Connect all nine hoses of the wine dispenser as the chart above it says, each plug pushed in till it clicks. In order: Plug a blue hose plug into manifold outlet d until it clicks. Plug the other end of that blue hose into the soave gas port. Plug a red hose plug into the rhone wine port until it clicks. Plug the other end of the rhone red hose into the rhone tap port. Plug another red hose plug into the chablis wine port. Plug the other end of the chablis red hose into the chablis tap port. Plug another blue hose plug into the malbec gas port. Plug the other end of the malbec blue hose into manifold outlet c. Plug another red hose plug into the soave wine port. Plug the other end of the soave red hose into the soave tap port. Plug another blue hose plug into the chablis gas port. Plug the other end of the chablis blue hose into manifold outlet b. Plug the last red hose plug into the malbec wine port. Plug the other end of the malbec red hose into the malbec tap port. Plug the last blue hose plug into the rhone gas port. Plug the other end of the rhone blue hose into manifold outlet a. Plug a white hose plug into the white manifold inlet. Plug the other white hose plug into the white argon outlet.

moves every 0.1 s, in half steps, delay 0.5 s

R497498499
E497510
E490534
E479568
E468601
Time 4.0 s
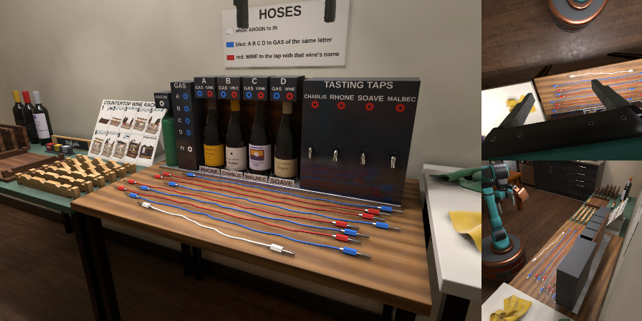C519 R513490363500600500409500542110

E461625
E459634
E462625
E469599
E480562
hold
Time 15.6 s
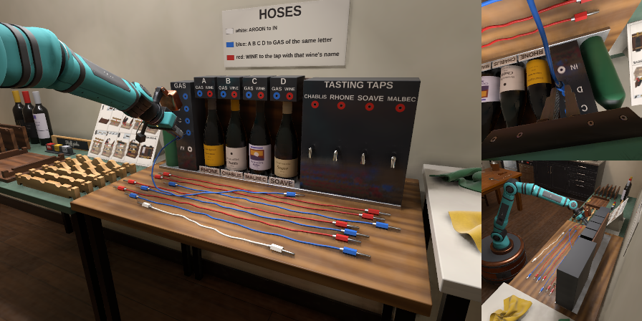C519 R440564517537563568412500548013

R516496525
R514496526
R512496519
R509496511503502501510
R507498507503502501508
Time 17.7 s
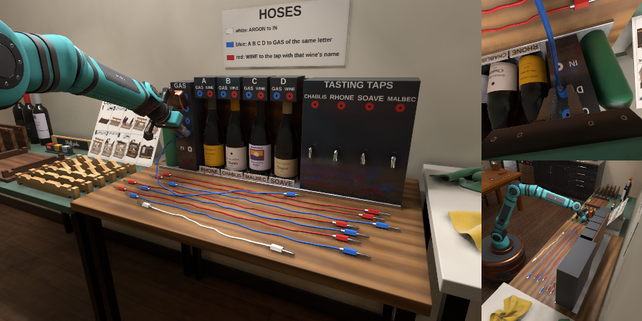C519 R444565525535564568411500546014

R511498517
R513498520
R514498522
R515498524
R511498517
R504498503
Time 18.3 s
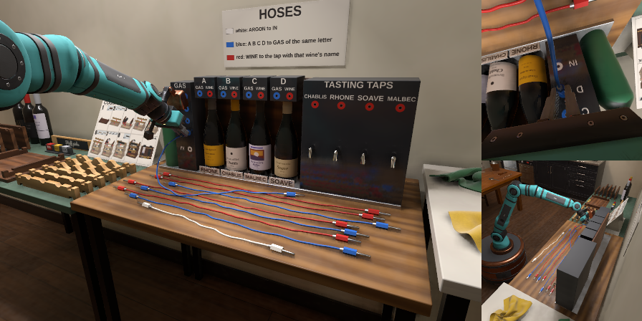C519 R444565526534565568411500545013

hold
hold
hold
hold
R502498499502500499510
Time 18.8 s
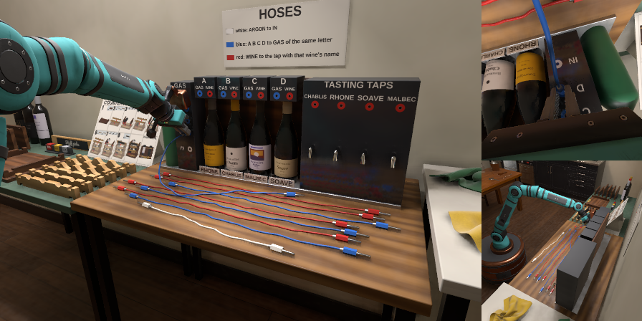C519 R445565528535565567411500546013

R502498499502500499508
hold
hold
R500496496
R498496492
R495496487
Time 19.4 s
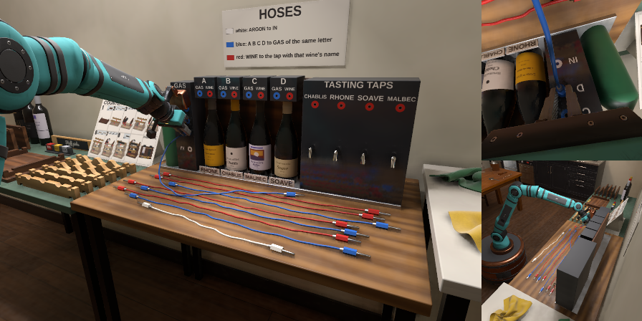C519 R445565528535565568411500546023

hold
hold
hold
R501498497500500500479
hold
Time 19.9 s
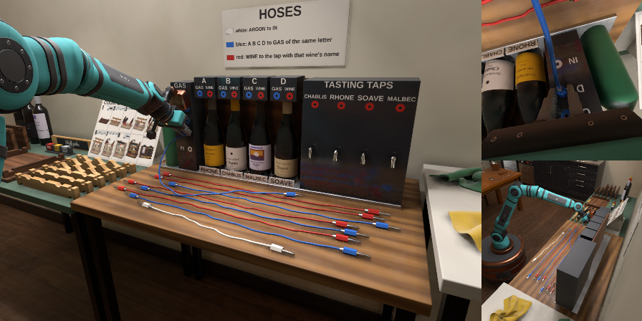C519 R445565528535564568411500546021

hold
hold
hold
R504496503
R507496510
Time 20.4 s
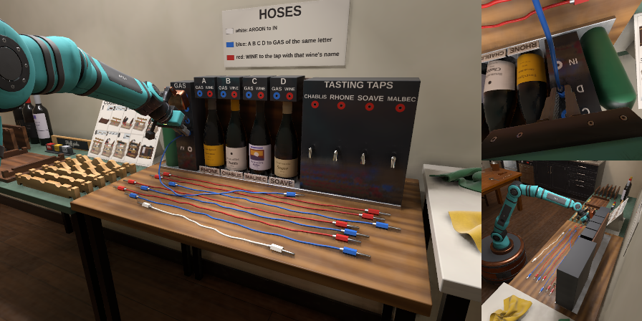C519 R445565527535564568411500546013

R510496515
R511498517
R506498508
R505498504
R504498503
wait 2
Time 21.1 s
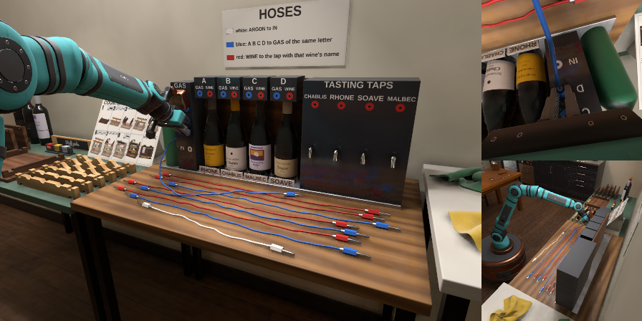C519 R445565527535565567411500546013

R503498501
R502498499503500501513
R501498497
hold
R499494494502500499500
R498492492
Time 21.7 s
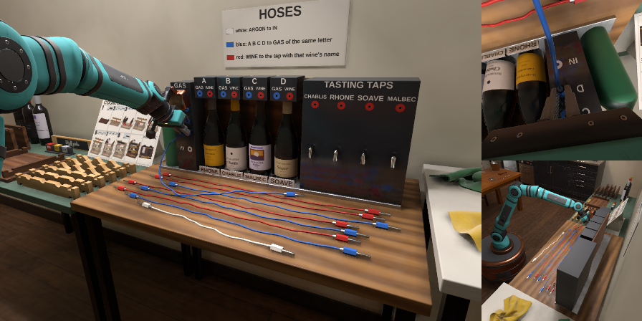C519 R445565527535565568411500545013

R491488478
R479480455
R463468423
R452460397
R454458375501504502500
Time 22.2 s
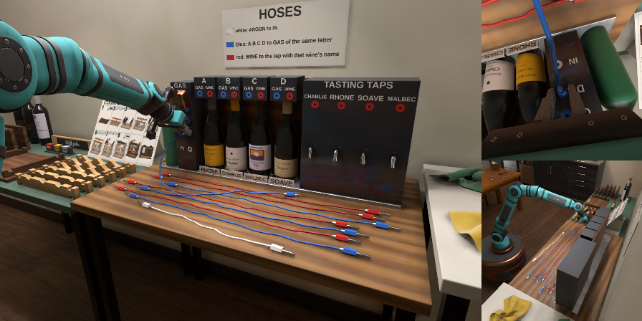C519 R445565527535564568411500546026

R466464363501508502500
R488478355501514502500
R512492351499520503500
R538506353500526504500
R556516355501530506500
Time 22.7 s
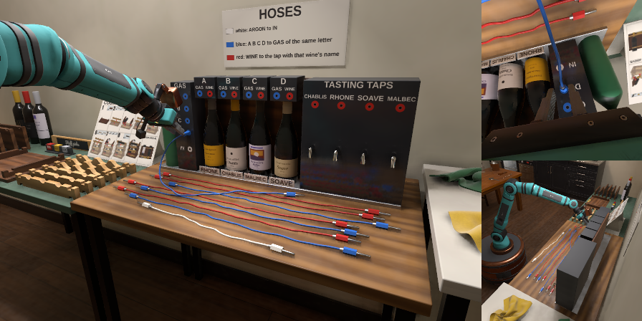C519 R439561515535564569411500545026

R574522363503532505500
R584526368503534505500
R595528377502536503500
R605530383504540505500
R614532394504540504500
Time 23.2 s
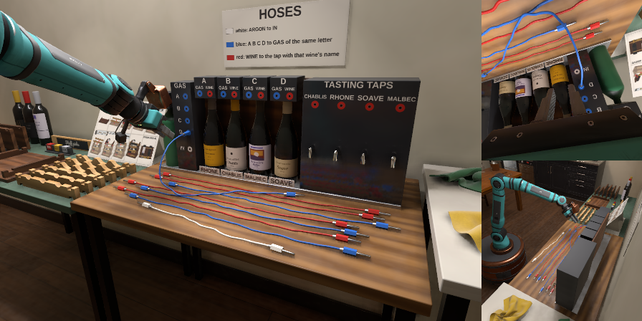C519 R440559484542564564418497557026

R623532402504542504500
R630534411503540503500
R632534418505542504500
R635534420505542503500
R636534424505542503500
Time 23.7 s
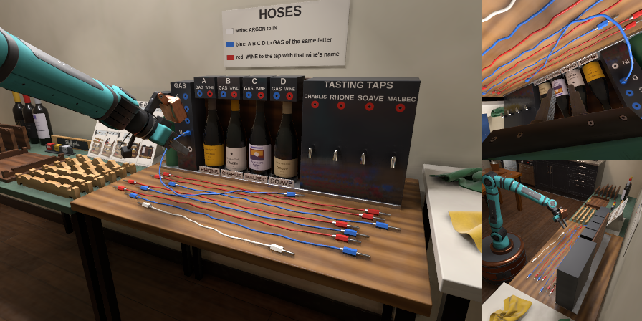C519 R459564459555564554435492575026

R639538436504542502500
R641542453504542502500
R640548484504540501500
R636550516504538499500
R622552554502534499500
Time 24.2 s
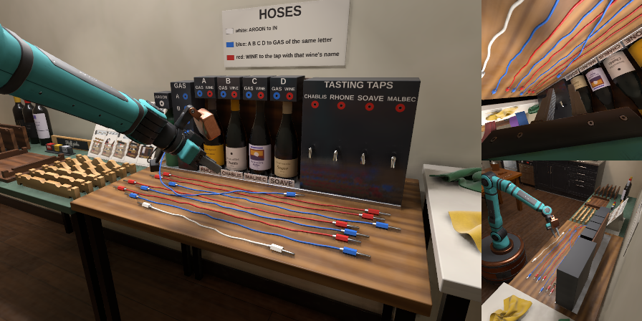C519 R482571444565564541456488589026

R607552583500528498500
R594550603500524498500
R584548612500520498500
R578544612500518498500
R571542607500516500500
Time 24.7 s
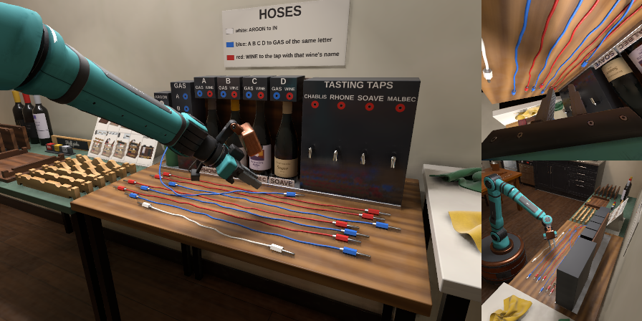C519 R509580439573564524481484597026

R558534589500514500500
R545526569502512500500
R528514544
R519508528502504498500
hold
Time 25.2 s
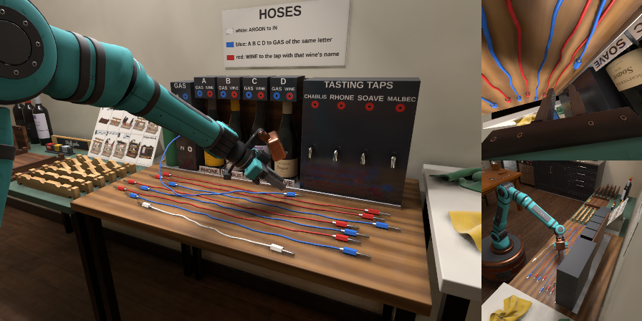C519 R528590460576564512497485599026

hold
hold
hold
R498504500494500500500
R498510500486500501500
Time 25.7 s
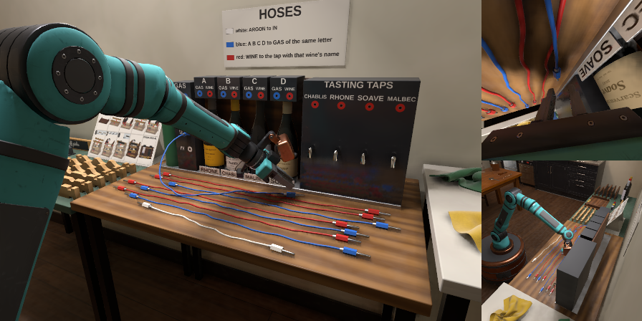C519 R536595472576564508504484599026

R496516502480498501500
R496518502478498499500
R496522500482498499500
R498530500484498500500
R498532500490500500500
R500530500
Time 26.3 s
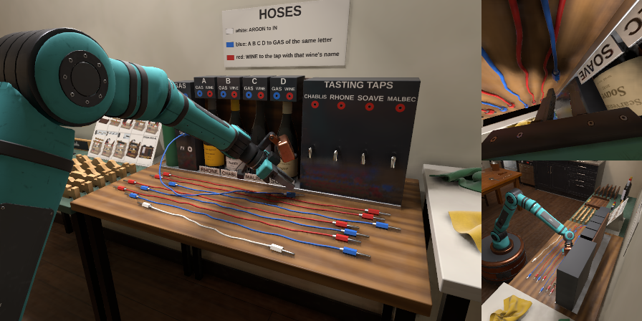C519 R536597472577564505503488599026

R498518498
hold
hold
hold
R500504498500500502475
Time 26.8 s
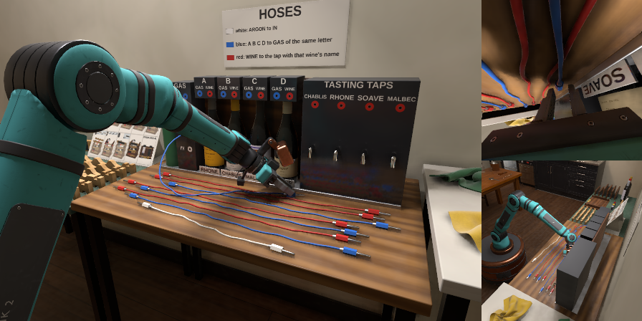C519 R536603473577564498502500600026

hold
hold
hold
R498488498
R496462496502498500500
R486430482502492500500
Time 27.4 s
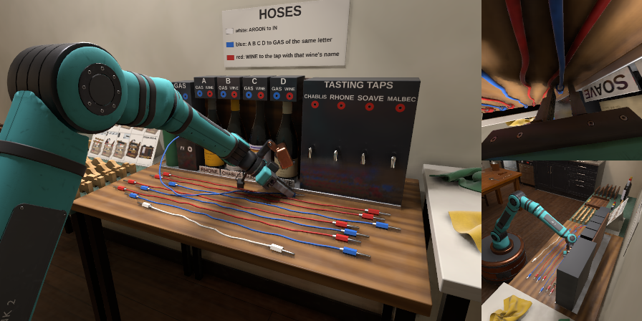C519 R536604473577564498503500600020

R471400463502486500500
R457388443500478500500
R446388430500472500500
R443392424500468500500
R440392421500468500500
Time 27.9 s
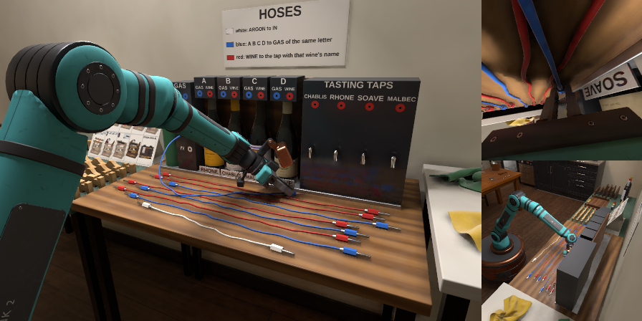C519 R535600472577564499502500600015

R439392422500466500500
R438390424500466500500
R440386429500462500500
R442380440500460500500
R447372455500456500500
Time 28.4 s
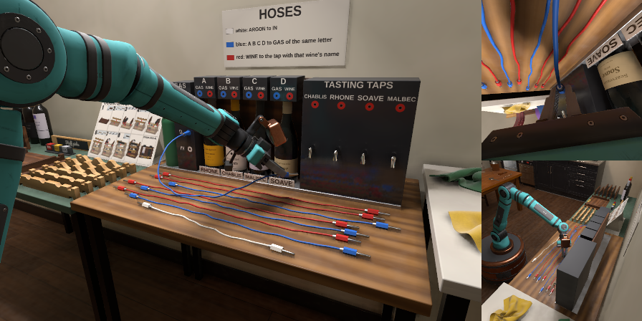C519 R526580461576564511485500599015

R453368473500454500500
R460366490502452501500
R467370509502450501500
R480384532502450501500
R494402555500452500500
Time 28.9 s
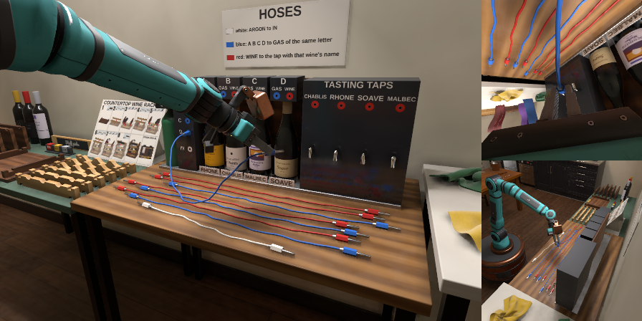C519 R514558447571564530460501592015

R510428577501454498500
R525454597501456499500
R537478607503462500500
R543498609503468500500
R541508599503474498500
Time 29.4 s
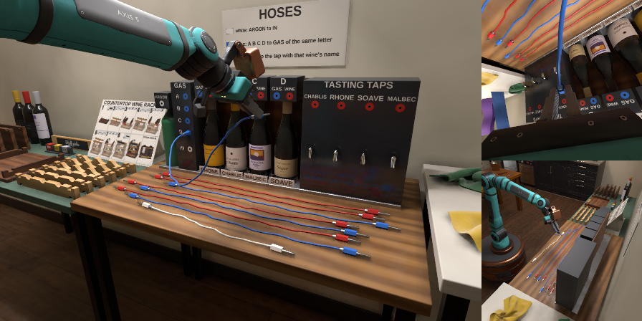C519 R508533447557564552432500574015

R535510580503480498500
R527508556503486498500
R516504537502492499500
R509502520
hold
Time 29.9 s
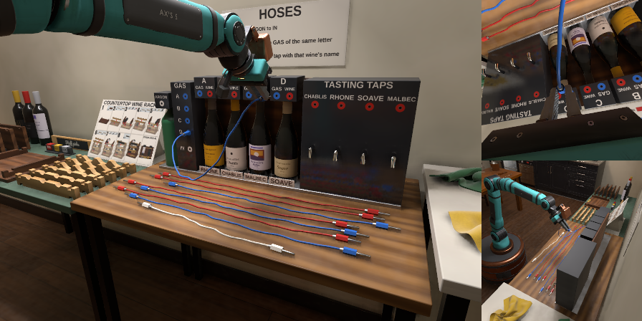C519 R513526467540564565415500553015

hold
hold
hold
R502496504502496499500
R504496507504494498500
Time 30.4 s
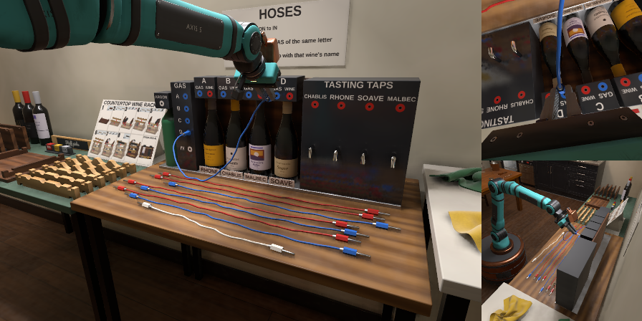C519 R518528478536563569411500546015

R507496514505494497500
R509496518
R510496524504498498500
R510496526502498499500
R510496526
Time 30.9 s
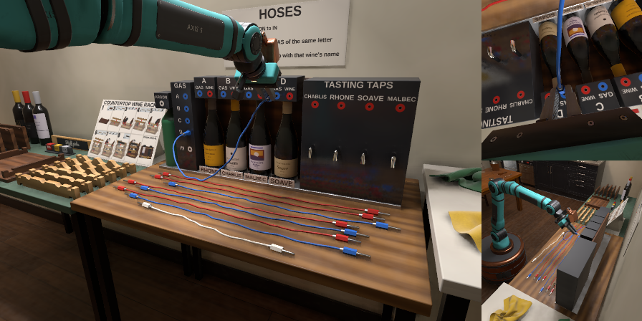C519 R518528478535563570411500545015

R512496525
R513498527
R515498531
R515498531
R514500533
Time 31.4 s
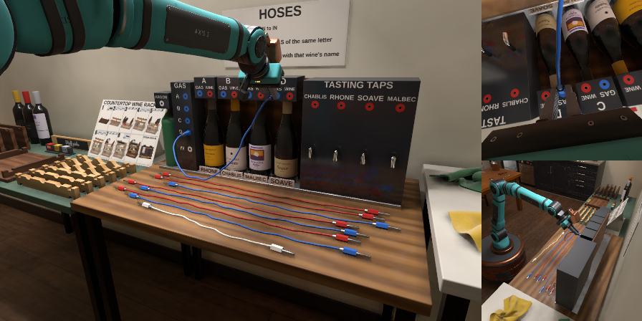C519 R521528482534561572410500543015

R508500523
R501500506
R498500501
hold
hold
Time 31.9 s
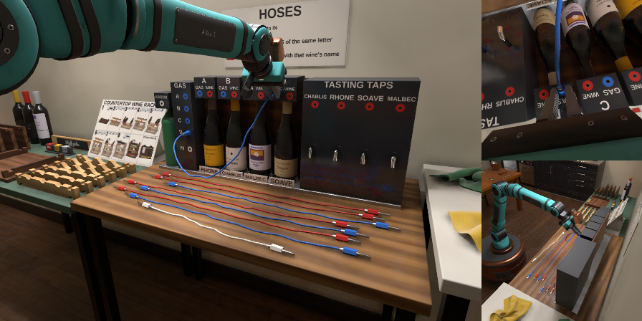C519 R523528487534561571410500543015

hold
hold
hold
hold
R498498501500500500511
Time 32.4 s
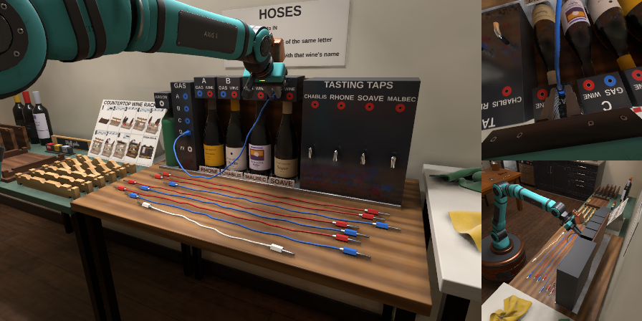C519 R524528488534561572410500543015

hold
R497498499
hold
R495494494
R488490479
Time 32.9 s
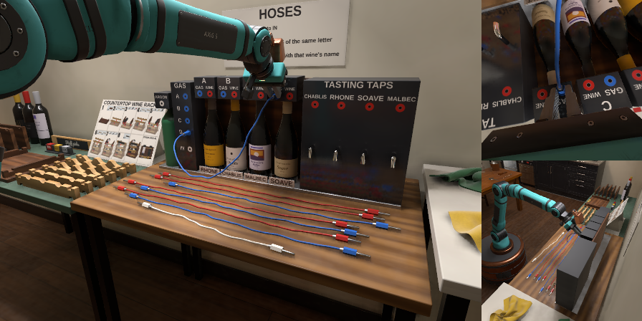C519 R524528488534561572410500543015

R478482458
R463470427498502501500
R447462403496502502500
R430460391495500503500
R415464392495494503500
